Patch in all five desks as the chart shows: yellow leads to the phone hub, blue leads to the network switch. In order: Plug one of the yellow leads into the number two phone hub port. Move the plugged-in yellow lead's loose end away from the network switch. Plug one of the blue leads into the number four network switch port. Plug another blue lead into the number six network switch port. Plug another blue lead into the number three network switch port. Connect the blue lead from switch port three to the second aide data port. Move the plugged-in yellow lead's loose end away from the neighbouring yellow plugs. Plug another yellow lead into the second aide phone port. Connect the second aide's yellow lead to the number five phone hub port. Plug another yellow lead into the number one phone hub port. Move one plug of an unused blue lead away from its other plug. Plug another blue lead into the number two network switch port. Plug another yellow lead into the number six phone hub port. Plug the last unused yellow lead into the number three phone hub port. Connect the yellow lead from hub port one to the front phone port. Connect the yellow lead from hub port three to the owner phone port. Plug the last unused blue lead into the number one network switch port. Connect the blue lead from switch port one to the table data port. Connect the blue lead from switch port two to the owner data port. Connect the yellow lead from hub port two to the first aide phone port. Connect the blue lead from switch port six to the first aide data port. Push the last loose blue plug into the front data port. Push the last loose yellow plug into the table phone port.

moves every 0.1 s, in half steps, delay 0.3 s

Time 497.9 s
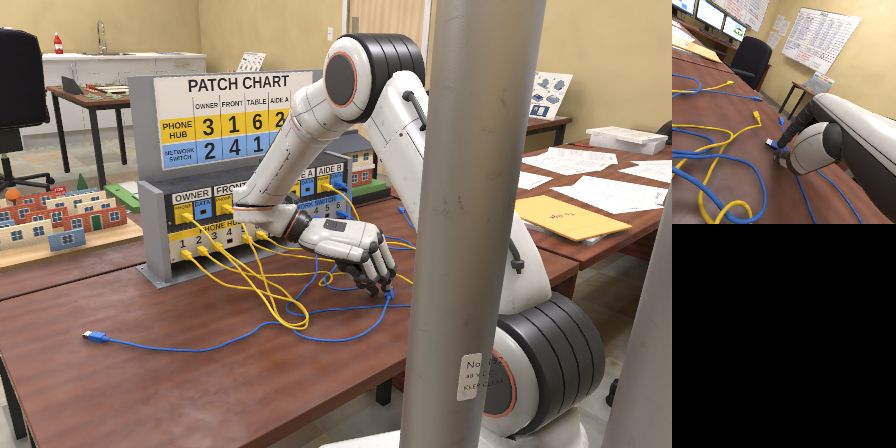C520 R526617480545589508588458476000t521553676i523580678m509562605r486557594l470556585e514511412

R513500497
R511500499
R507498498
hold
hold
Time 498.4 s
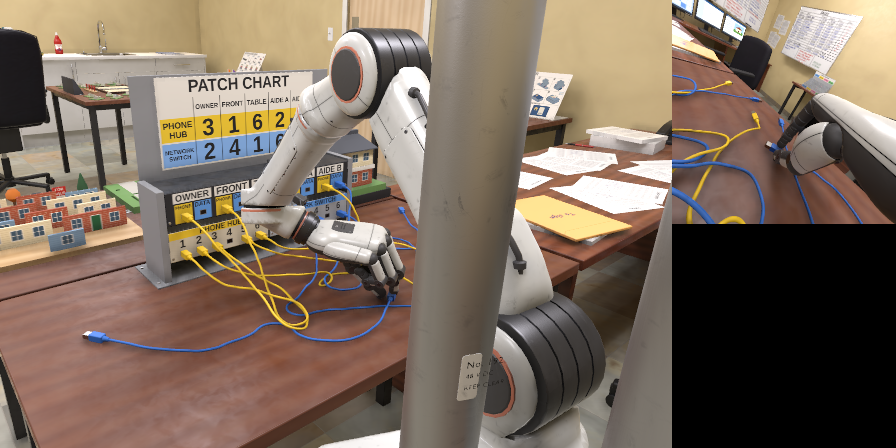C520 R529617480545589508588458476000t521553676i523580678m509562605r486557594l470556585e515510412

hold
R506498500500504502500t500496500i499504500
R511496497501508504500
R513498497502506509500
R511498497504502516500
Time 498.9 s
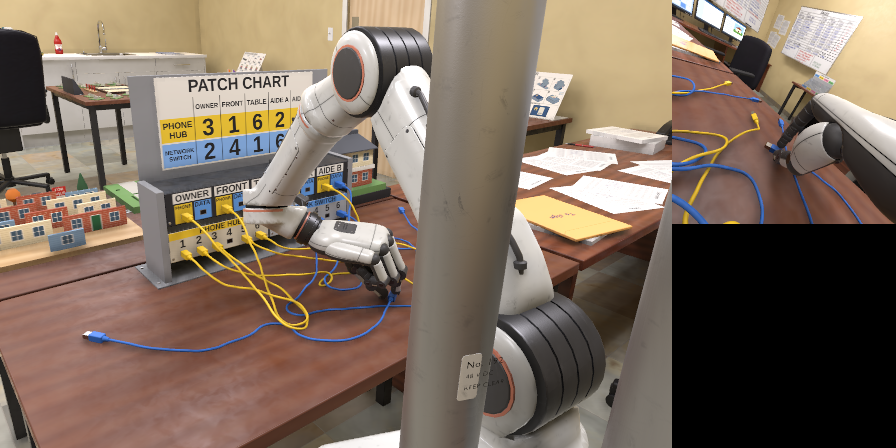C520 R530617480545589508588458475000t521553676i523580678m509562605r486557594l470556585e516510412

R512500495507500522500
R512500495510500527500
R512500495509500529500
R511500497509500529500t500499501
R509502496508500527500
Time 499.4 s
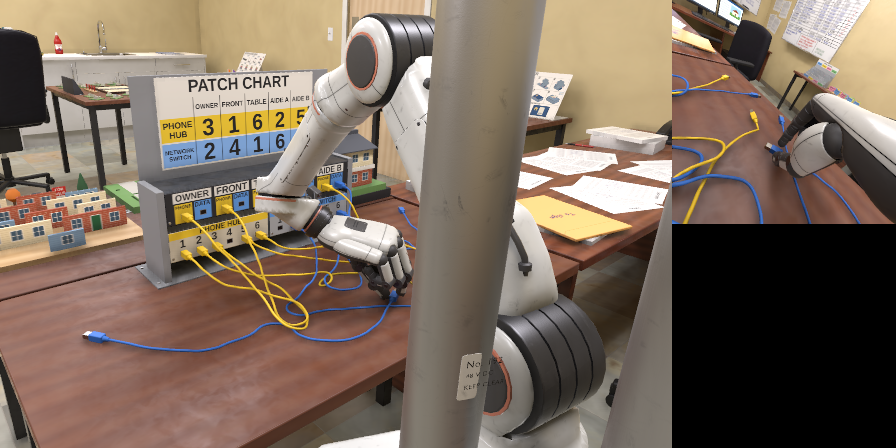C520 R532618479532594510592472471001t522550676i522583678m509562605r486557594l470556585e522503407

R507502496507500522500
R505500497503500513500
hold
Rt499499500
R500500498500500500500
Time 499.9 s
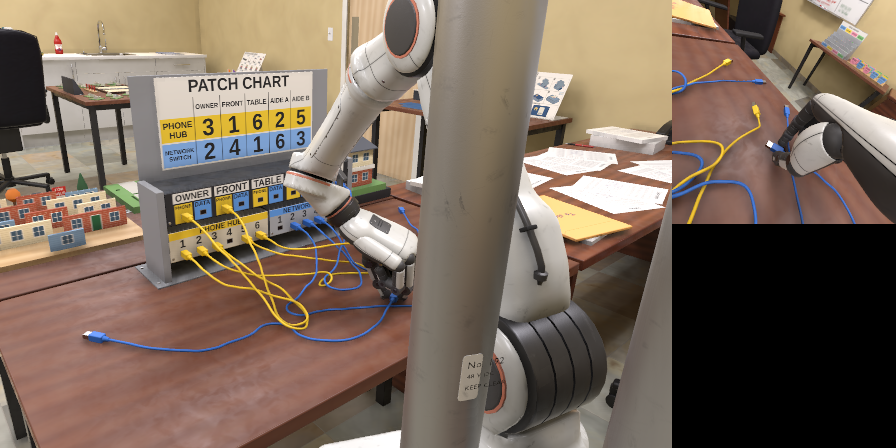C520 R533619479509598518595497470002t522549677i522584678m509562605r486557594l470556585e531496399

hold
hold
hold
R502502499501506502500t500505500i501495500
R503504497502510507500
